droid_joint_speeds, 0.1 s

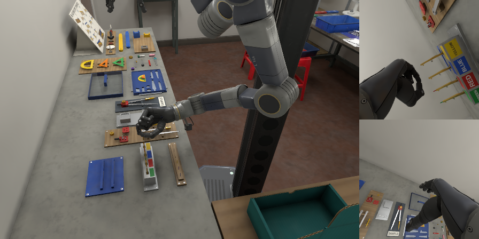R joints -77 65 53 116 -64 -98 -19, 427 -43 469, 0 0 -100, 100 0 0, 96, tips 15 -12 123, 21 106 124, 4 106 125, -13 107 122, -28 104 102. L joints -26 -22 -12 78 -102 -67 39, 353 242 139, 41 89 -16, -91 42 1, 0, tips 18 -39 105, 19 -51 107, 6 -44 68, -10 -41 60, -22 -40 54. Torso joints 767. Base. Camera 187 850 700, 5 -78 -62, -100 -7 0

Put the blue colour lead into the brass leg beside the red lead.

[0.00, 0.00, 0.00, 0.00, 0.00, 0.00, 0.00, 0.00, 0.000, 0.000, 0.000, 0.000, 0.000, 0.000, 0.000, 0.000, 0.000, 0.000, 0.000, 0.000, 0.000, 0.000, 0.000, 0.03, -0.05, -0.13, -0.01, 0.08, -0.15, 0.08, 1.00, 0.000, 0.000, 0.000, -0.002, -0.016, -0.001, 0.000, 0.000, 0.000, 0.002, 0.005, 0.012, 0.006, 0.000, 0.010, 0.000, 0.000, 0.000, 0.00]
